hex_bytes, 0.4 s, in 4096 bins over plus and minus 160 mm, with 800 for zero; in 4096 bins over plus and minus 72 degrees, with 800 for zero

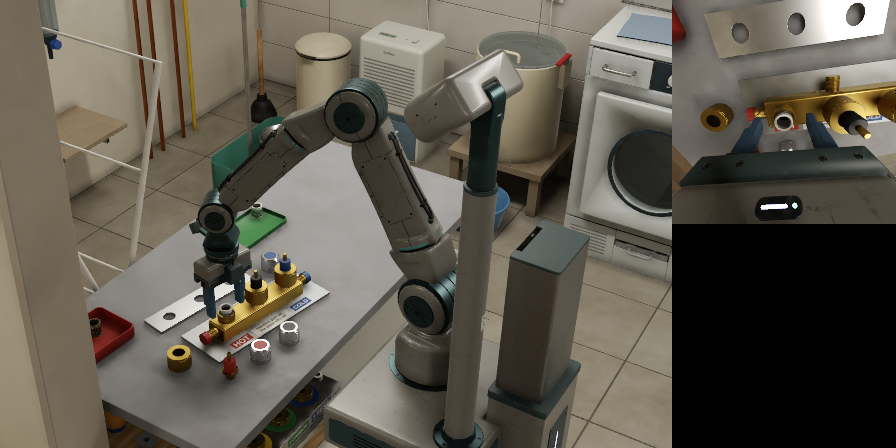R -221 1308 1692, 0 100 -1, 72 0 70, 62. Base. Camera 1387, 0 55 84, 100 0 0

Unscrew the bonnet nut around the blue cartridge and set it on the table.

8159195957FD7FBC3B6EC800800800
